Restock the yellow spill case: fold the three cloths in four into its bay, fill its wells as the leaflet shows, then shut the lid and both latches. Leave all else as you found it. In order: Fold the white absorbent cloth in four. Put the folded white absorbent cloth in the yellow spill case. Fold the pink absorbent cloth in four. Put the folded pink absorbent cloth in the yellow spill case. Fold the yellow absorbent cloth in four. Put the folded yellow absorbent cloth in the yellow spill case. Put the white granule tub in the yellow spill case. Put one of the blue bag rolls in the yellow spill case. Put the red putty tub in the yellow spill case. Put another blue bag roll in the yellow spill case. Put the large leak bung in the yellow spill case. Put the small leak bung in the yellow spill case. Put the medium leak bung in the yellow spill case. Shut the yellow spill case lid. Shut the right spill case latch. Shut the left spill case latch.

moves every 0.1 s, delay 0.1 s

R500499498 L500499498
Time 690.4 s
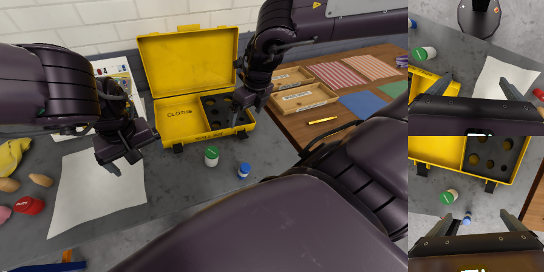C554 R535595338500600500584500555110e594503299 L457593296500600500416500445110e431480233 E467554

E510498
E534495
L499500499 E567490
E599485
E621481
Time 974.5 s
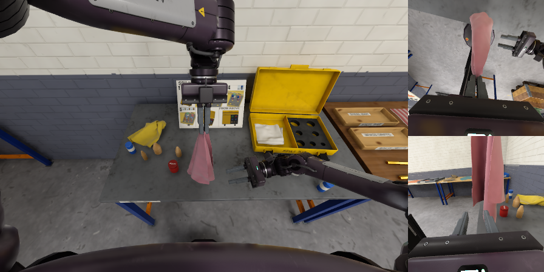C552 R521643311402516489489500599034e616577262 L499579316500586450599507512003e452495286 E500552

R490501493500505501500
R490500493500505500500
R490500494500505500500
R490501495500505500500
R491501496500505500500
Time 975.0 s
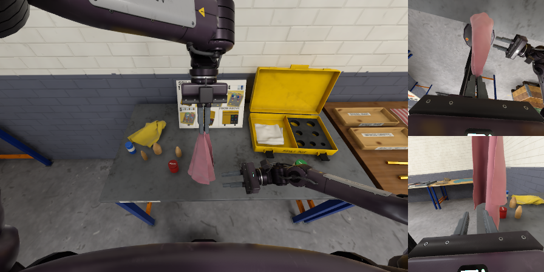C552 R516644308401515498498500600031e618580257 L499579316500586450599507512003e452495286 E500552

R491501496500505500497
R491500497500505500500
R492500498500505500500
R495500498
hold
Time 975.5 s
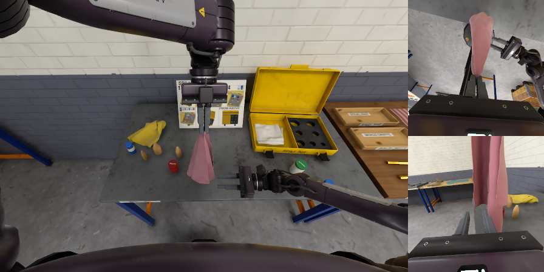C552 R513645308401515506506500600028e618581254 L499579316500586450599507512003e452495286 E500552

R499500499
hold
hold
hold
hold
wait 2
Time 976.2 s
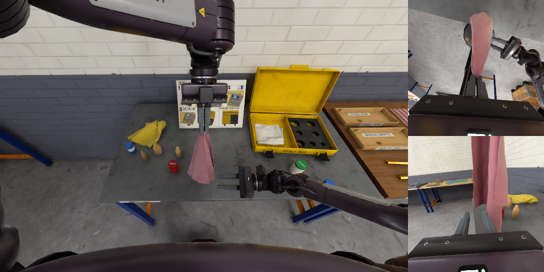C552 R513645308401515506506500600028e618582254 L499580316500586450599507512003e452495286 E500552

hold
hold
R489500499
R479501499
R476502499
R478502499
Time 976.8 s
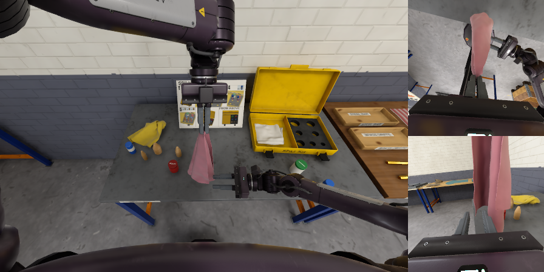C552 R506645308401515506506500600028e615585256 L499580316500586450599507512003e452495286 E500552

R482501498
R485501498500500500497
R487501499
R489500499
R493500499
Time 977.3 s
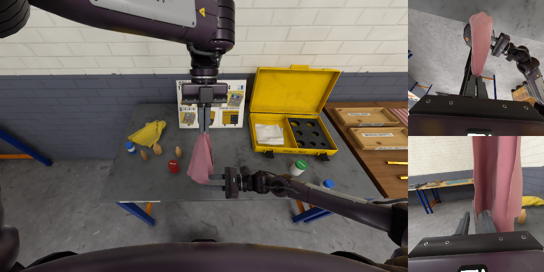C552 R498646308401515506506500600028e612589258 L499579316500586450599507512003e452495286 E500552

R495500499
hold
R498499498
R499499498501500499475
hold
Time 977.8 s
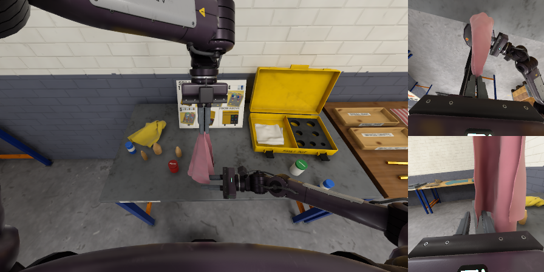C552 R497647307401515506506500600011e611589258 L499580316500586450599507512003e452495286 E500552

R499499499500500500500
hold
hold
hold
hold
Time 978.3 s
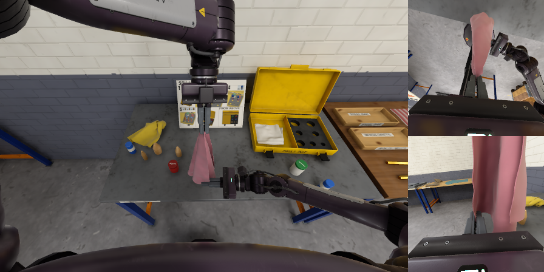C552 R497646307401515506506500600002e611589258 L499580316500586450599507512003e452495286 E500552

hold
hold
hold
hold
hold
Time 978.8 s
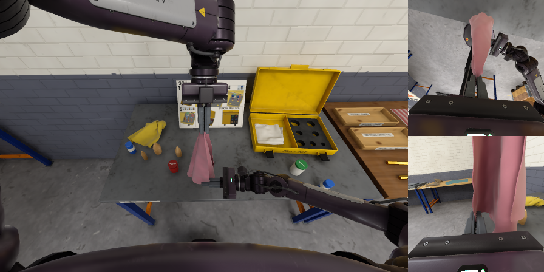C552 R497646307401515506506500600002e611589258 L499580316500586450599507512003e452495286 E500552

hold
R502499502502502497500 L496500501499494499500
R505499505503503495500 L493501504499488498500
R505498506503503494500 L491502506499486497500
R505497506503504493500 L490502506499485497500
R506497506504504493500 L491501505499485498500
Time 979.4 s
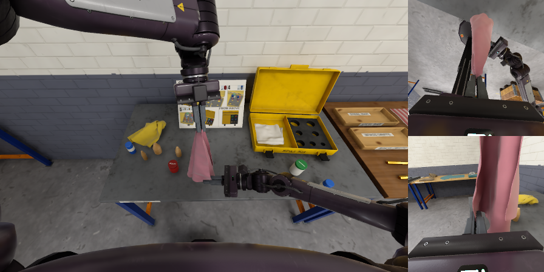C552 R500646310404523512511495599002e614586257 L497580319513585449595504532003e440500290 E500552

R508497506504503494500 L493501505499485498500
R509496506504503494500 L494501505499485498500
R508496507503504494500 L493501505499486498500
R507495507503504494500 L493502505499486498500
R508495507504504494500 L492502505499485498500
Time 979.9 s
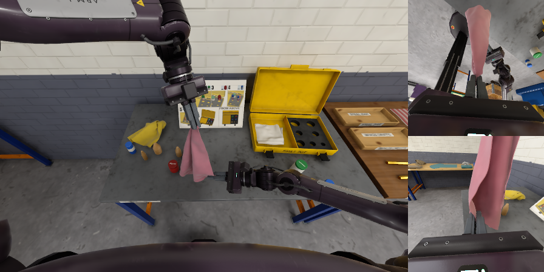C552 R505644315408533520517487598002e617581255 L493581323530583454582502557003e423508293 E500552

R509494506504503494500 L492501505499485497500
R509494506504503494500 L492501505499485497500
R509495507503503494500 L493501505499485498500
R510494507503504494500 L493501506500485498500
R513493507504504493500 L493501506500486497500
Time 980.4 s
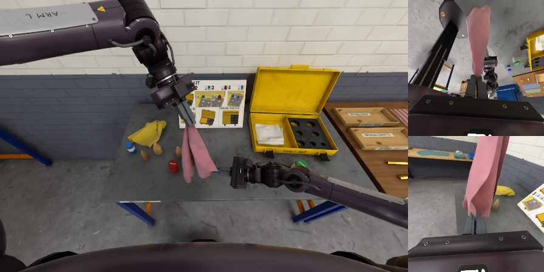C552 R510641319414542528521478595002e621577253 L490582327546581464562500578003e408517291 E500552

R513492507504503493500 L493501505500486497500
R513491507504503494500 L493501505501485498500
R514491507504504494500 L493501505501485498500
R514490507503504494500 L492501505500485497500
R514489508503503494500 L493501505500485497500
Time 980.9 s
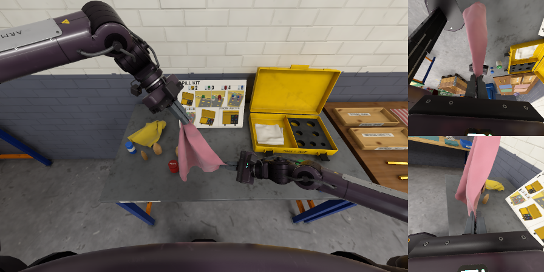C552 R518637323422550537524469592002e624570251 L486583330558579479538497593003e395526285 E500552

R513489508504503494500 L493502505501486498500
R512489508504504494500 L493501506501486497500
R511488507503504494500 L493501506500485497500
R510487508503503493500 L493501506500485498500
R509487508504503493500 L493501505501485498500
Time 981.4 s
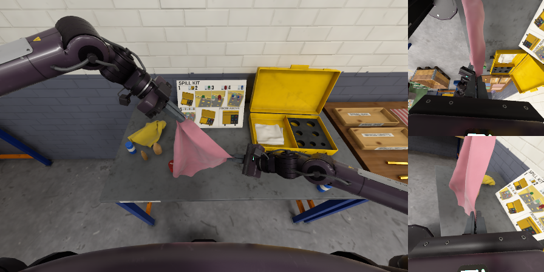C552 R525630329431556545525461588002e626565249 L483584335565576497510496599003e387532278 E500552

R508486508504504494500 L493501505502485498500
R507484508504504494500 L493501505502486498500
R507483508504503494500 L493501506502486498500
R507482508503503494500 L494502506502485498500
R507482509503504494500 L494501506502485498500
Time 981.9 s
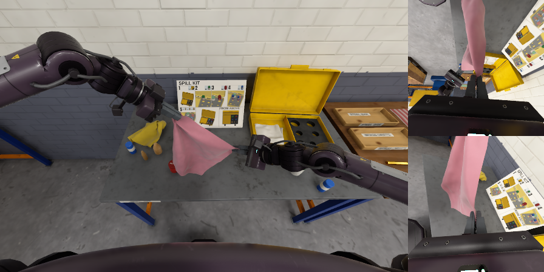C552 R530622334441561553526452584002e627562249 L479586338566573518482492598002e380537271 E500552

R506480509504504494500 L493501506502485498500
R506481508504503493500 L493501505502485498500
R505480509503503493500 L493501505502486499500
R504481509503504494500e498497511 L493501505502486499500e497500494
R503482509504504494500 L494501505502485498500e498499495
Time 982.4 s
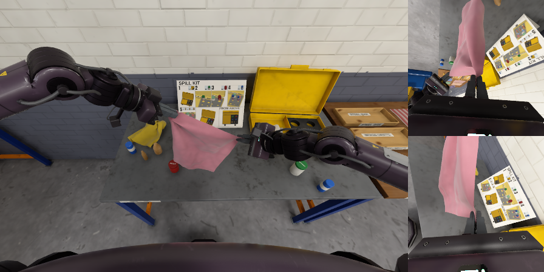C552 R533612339452564561525444579002e627560252 L475586342560570538455490589002e377539266 E500552

R503483508504503494500 L493501506502485498500
R502483508504503494500 L493502506502485499500
R501484508503504493500 L494502505502486500500
R501485508503504493500 L494501506502486500500
R500485508504503494500 L493501506503485499500
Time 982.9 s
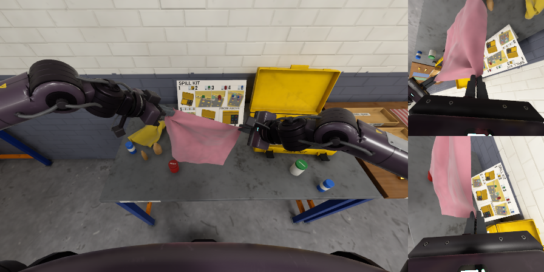C552 R534603344464564568523436573002e625560259 L472588346548568556432488572002e377540265 E500552

R499485508504503494500 L493501506503485499500
R499485508504504494500 L493501505502485500500
R498485508504504494500 L494501505502485500500
R497486508503504493500 L494501506503485500500
R497487508503504493500 L493501506503485500500
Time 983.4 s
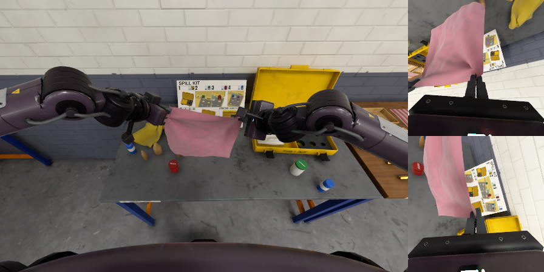C552 R533595349476563574519428567002e619561270 L468589350530564571414486549002e379540269 E500552

R496487508504503494500 L493501505502485500500e511495515
R496487507504503494500 L494501505502485500500e514492518
R496487506503504494500 L495500505503486500500
R497492503 L497500502502492500500
R499497500501501498500
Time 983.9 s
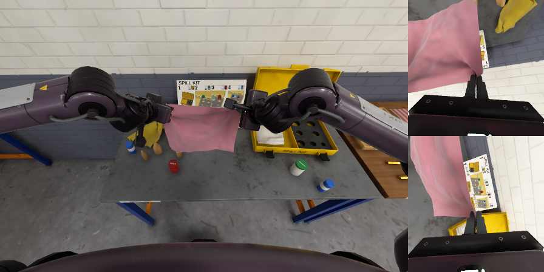C552 R531589353487561578516423562002e611560281 L465589353512561578405485527002e385537277 E500552

hold
hold
hold
hold
L501499499
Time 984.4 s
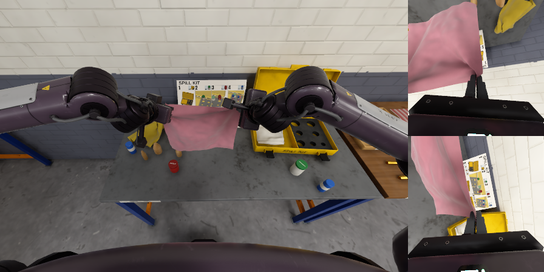C552 R531589354488561579515423562002e611560281 L465589353512561578405485527002e385537277 E500552

R501499499
L501498499
hold
hold
hold
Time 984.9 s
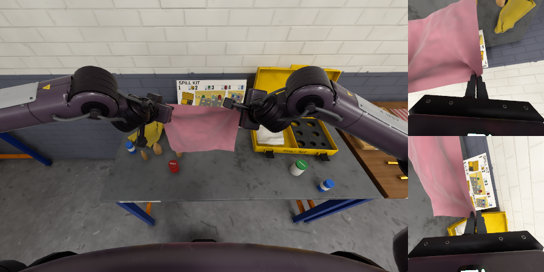C552 R531589353488561579515423562002e611560281 L465589353512561578405485527002e385537277 E500552

hold
hold
hold
hold
hold
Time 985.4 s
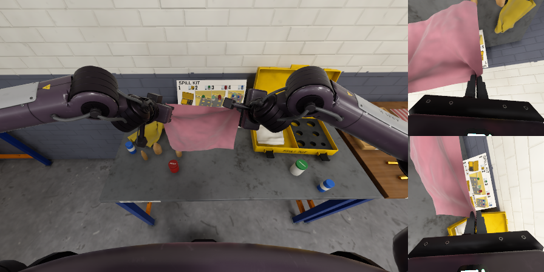C552 R531589353488561578515423562002e611560281 L465589353512561578405485527002e385537277 E500552

hold
hold
hold
hold
hold
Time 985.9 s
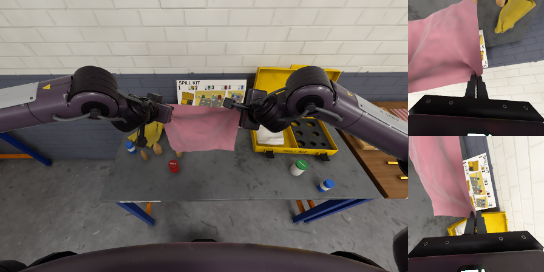C552 R531589353488561578515423562002e611560281 L466589353512561578405485527002e385537277 E500552

hold
hold
hold
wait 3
B503498500
B511494500
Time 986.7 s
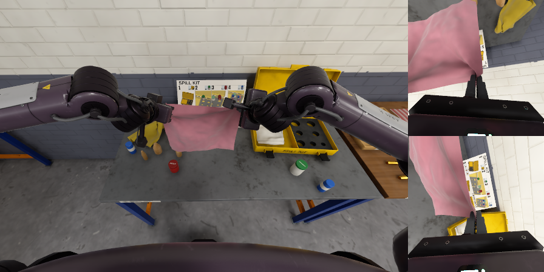C552 R531589354488561579515423562002e611560281 L466589353512561578405485527002e385537278 E500552

B521488500
B529483500
B536480500
B540478501
B542477501
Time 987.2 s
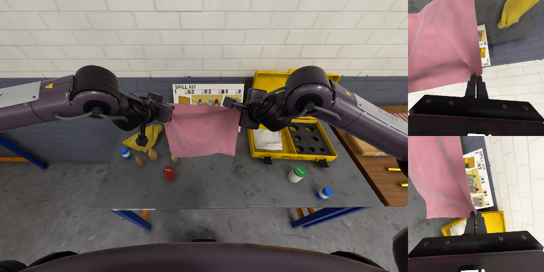C552 R531589355488561578515423562002e612560284 L466589354512561578405485527002e387537281 E500552

B541477501
B538479500
B532482500
B525486500
B516490500
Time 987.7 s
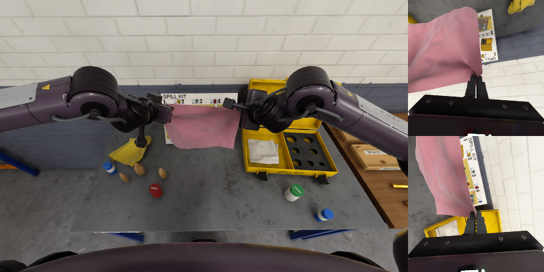C552 R531589353488561578515423562002e611559281 L465589352512561578405485527002e385536277 E500552

B507496500
hold
hold
hold
R500501501
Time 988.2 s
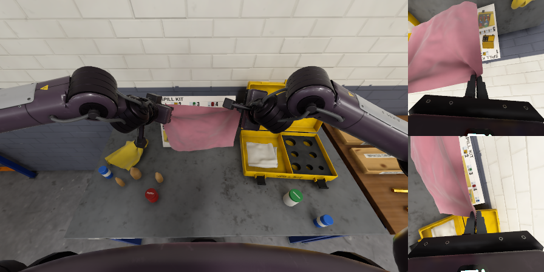C552 R531589353488560579515423562002e611560281 L465589353512561579405485526002e385537278 E500552

hold
hold
hold
hold
hold
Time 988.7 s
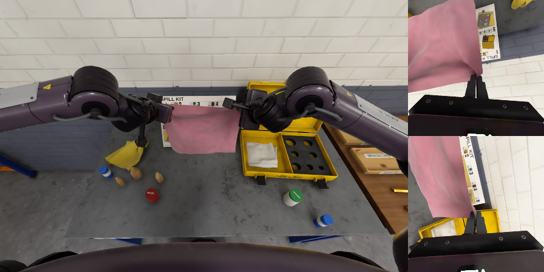C552 R531589353488561578515423562002e611560280 L465589353512561578405485527002e385537277 E500552

hold
hold
hold
hold
hold
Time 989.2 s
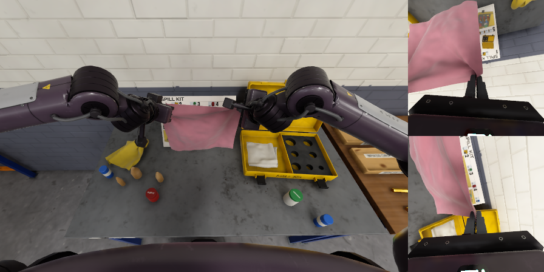C552 R531589354488561578515423562002e611560281 L465589353512561578405485527002e385537277 E500552

hold
L500499498
hold
hold
hold
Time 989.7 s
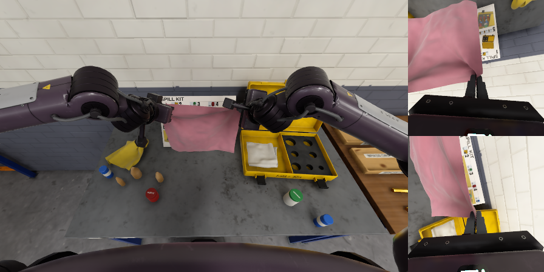C552 R531589353488561579515423562002e611560281 L466589353512561578405485527002e385537277 E500552

hold
hold
hold
hold
hold
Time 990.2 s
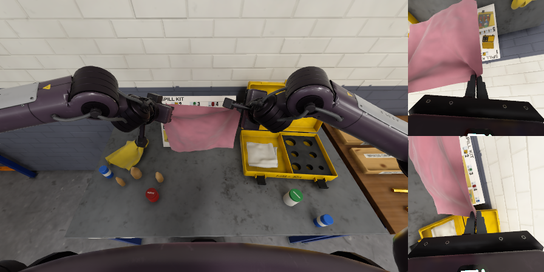C552 R531589353488561578515423562002e611560281 L466589353512561578405485527002e385537277 E500552

hold
hold
hold
hold
hold
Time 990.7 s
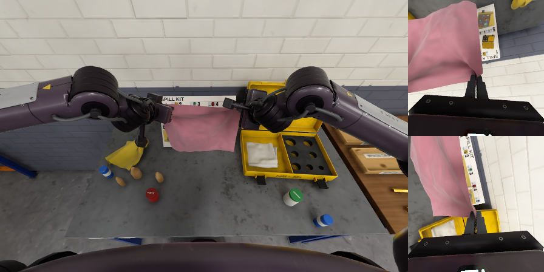C552 R531589353488561578515423562002e611560281 L466589353512561578405485527002e385537277 E500552

hold
hold
hold
hold
hold
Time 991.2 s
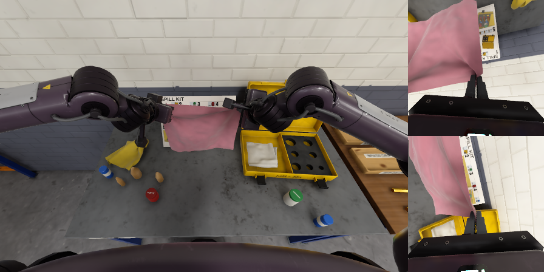C552 R531589353488561578515423562002e611560281 L466589353512561578405485527002e385537277 E500552

hold
hold
hold
hold
hold
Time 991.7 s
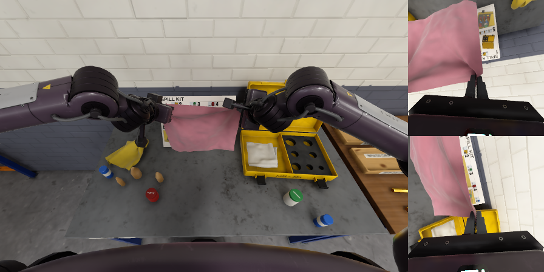C552 R531589353488561578515423562002e611560281 L466589353512561578405485527002e385537277 E500552

hold
hold
hold
hold
hold
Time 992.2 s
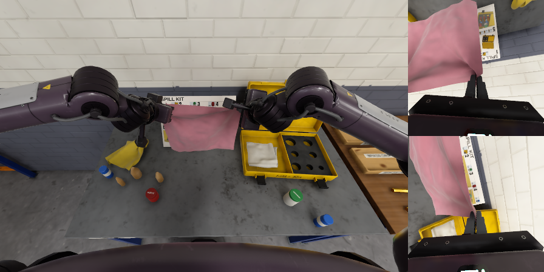C552 R531589353488561578515423562002e611560281 L466589353512561578405485527002e385537277 E500552

hold
R501511506500500499500 L500511506
R502523513499500498500 L499522513499499501500
R502526515499500498500 L499527514498499502500
R502525512499499498500 L499525512
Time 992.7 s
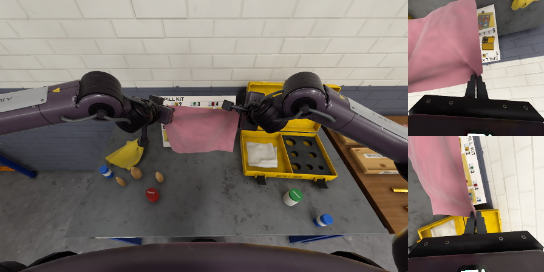C552 R532596358489562578514424563002e611563280 L465595357511562578405484526002e387540280 E500552

R502524507499499498500 L499525508499500501500
R502521504499500498500 L499522504499500501500e504506506
R501520501499500498500 L499521501499499501500
R501520500 L499520500499499501500
R502520500499500498500 L498520500499499501500
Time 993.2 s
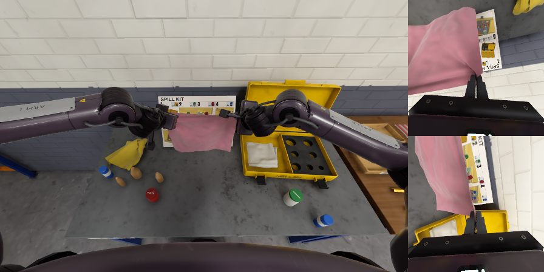C552 R532609361490564576510425565002e611567278 L465609361509564576405483526003e388545282 E500552

R502519500499500497500 L499519499498499502500
R501518496497499498500 L499519496496500502500
R501518491495499499500 L499517491495501502500
R502516485494500498500 L498516485494500501500e503501503
R501514480493500498500 L498515480493500501500e503499503
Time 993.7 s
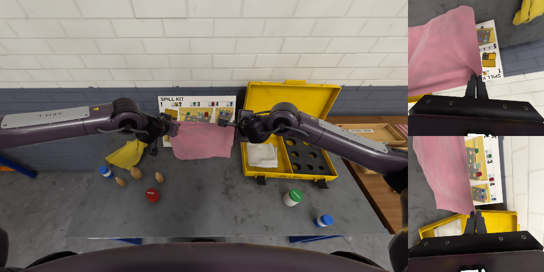C552 R532620359492569572508429570002e610570278 L465620359507569572405482527003e390547283 E500552

R501514476493500498500 L499514476493501502500
R502514474494500498500e500501500 L499515473493501502500
R502514472494499498500 L499514472494500502500
R501514471493499499500 L499514471494500502500
R501515472493500499500 L499515471493500502500
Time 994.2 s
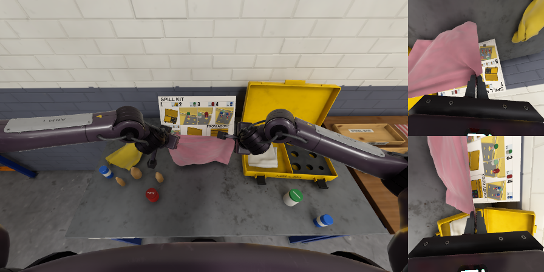C552 R532628346493577563505437578002e610571277 L465628346507577563406484530003e390549284 E500552

R502515473493500498500 L499515472493500502500
R501515474494500498500 L499515474494501502500
R501515475496500498500 L499515475496501502500e501504502
R501516475496500498500 L499515475497500502500e503504503
R502515475496500498500 L499515475496500502500e503506503
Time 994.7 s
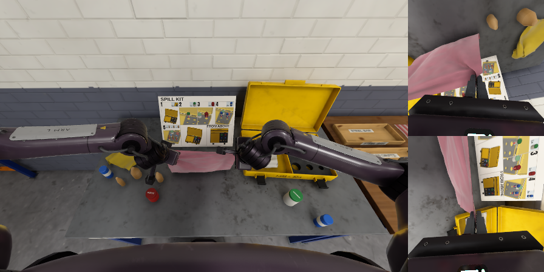C552 R532637333495584555503445584002e610574276 L465637333505584555407484532003e391552284 E500552

R502515475497500498500 L499516475496500502500e502507503
R502516476497500498500 L499516475497500502500e503507503
R501516475496500499500 L499516474497500502500
R501516475496500499500 L499516474496500502500
R501516474497500498500 L499516474496500502500
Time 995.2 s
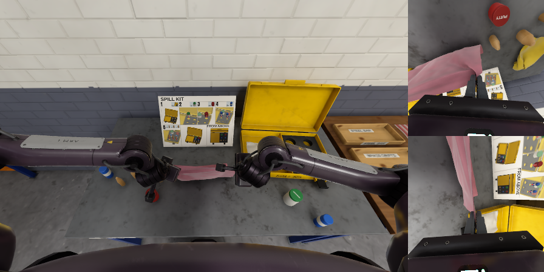C552 R532645320496587549501451587002e610578273 L465646320503587549407484534003e392556285 E500552

R501517474497500498500 L499516473496500502500
R501517473496500498500e498505498 L499516473497500501500
R501516474496500498500e498505499 L499517473497500501500
R501517474497500498500 L498517473497500502500
R501516475497500499500 L499515475497500502500e507509504
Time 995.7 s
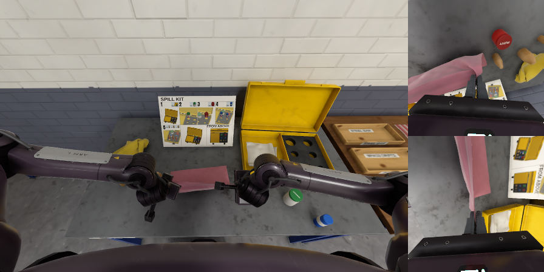C552 R532655306499590543500457590002e609582271 L465655306501590543407484534003e394563285 E500552

R501509484 L499509484
R502503494 L500503494499500501500
hold
hold
hold
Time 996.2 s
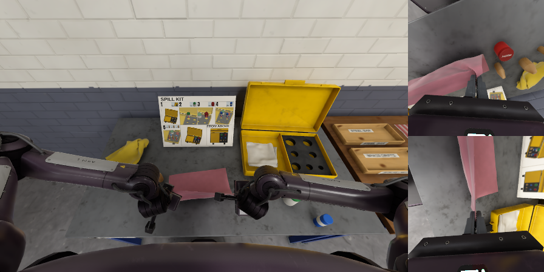C552 R533659301499591541499459591002e610582269 L465659301500591541408484535003e395564286 E500552

R500500500495498503500 L498501497
R500501501490496508500 L498503495499500500500
R500500502488495511500 L499504494498500500500
R500500502488494511500 L500504494
R500500503489494511500 L499504494499500501500
